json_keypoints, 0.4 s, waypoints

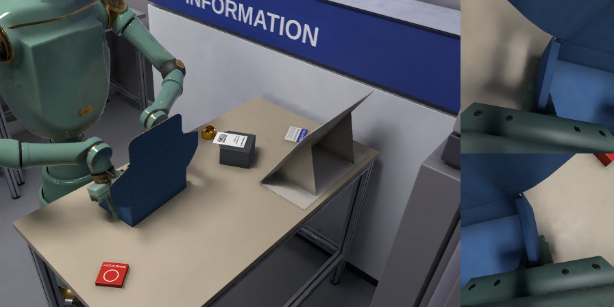R 492 -186 20, 29 -1 -96, -2 -100 0, 10. L 496 49 20, 30 -1 -95, -3 -100 1, 9. Base. Camera 1316 -808 961, -46 67 -58, 81 58 3
{"right": {"points": [456.6, -185.8, 134.5, 492.3, -171.7, 19.8, 491.6, -201.2, 19.8]}, "left": {"points": [460.1, 50.4, 134.5, 495.5, 34.1, 20.0, 496.4, 63.4, 19.9]}, "base": [0.0, 0.0, 0.000]}

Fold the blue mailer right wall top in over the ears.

{"right": {"points": [453.2, -189.2, 181.4, 489.7, -165.6, 67.0, 489.1, -214.2, 67.0]}, "left": {"points": [455.1, 52.0, 183.7, 491.2, 26.0, 69.7, 492.6, 74.3, 69.3]}}
